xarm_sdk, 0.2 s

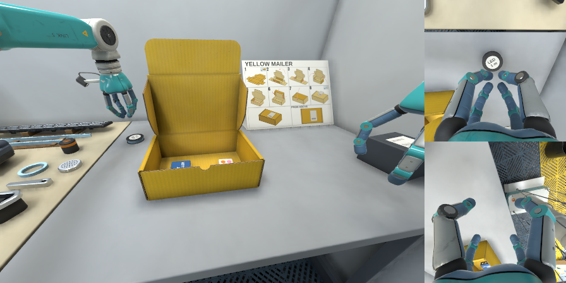R 346 -290 949, 0 1 -100, -55 83 0, 88, tips 0 -51 123, 51 0 123, 0 51 123, -50 0 123. L 654 292 928, 12 -1 -99, 58 81 7, 18, tips 0 16 124, 15 0 123, 0 -15 123, -15 0 123. Base. Head 0 29. Camera 168 0 1084, 88 0 -48, 0 -100 0
right.set_servo_cartesian([346.3, -290.4, 949.1, 179.8, 0.2, -146.5])
right.set_gripper_position(595)
right.move_thumb(0.0, -51.0, 122.8)
right.move_index(50.6, 0.0, 123.2)
right.move_middle(0.0, 50.7, 122.8)
right.move_ring(-50.5, 0.0, 122.9)
left.set_servo_cartesian([654.0, 292.4, 928.3, 176.1, 5.9, 144.0])
left.set_gripper_position(120)
left.move_thumb(0.0, 16.4, 123.6)
left.move_index(14.6, 0.0, 123.4)
left.move_middle(0.0, -14.8, 123.4)
left.move_ring(-14.8, 0.0, 123.3)
base.move(0.0, 0.0, 0.0)
head.move(0.1, 28.7)

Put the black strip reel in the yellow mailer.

right.set_servo_cartesian([346.4, -290.4, 949.0, 179.8, 0.2, -146.5])
right.set_gripper_position(597)
right.move_thumb(0.0, -50.9, 122.8)
right.move_index(51.6, 0.0, 122.8)
right.move_middle(0.0, 51.4, 122.9)
right.move_ring(-50.5, 0.0, 122.6)
left.set_servo_cartesian([655.9, 293.1, 921.9, 176.1, 6.0, 143.9])
left.set_gripper_position(441)
left.move_thumb(0.0, 41.5, 123.5)
left.move_index(42.4, 0.0, 123.4)
left.move_middle(0.0, -42.5, 123.5)
left.move_ring(-42.5, 0.0, 123.3)
head.move(-0.1, 28.6)
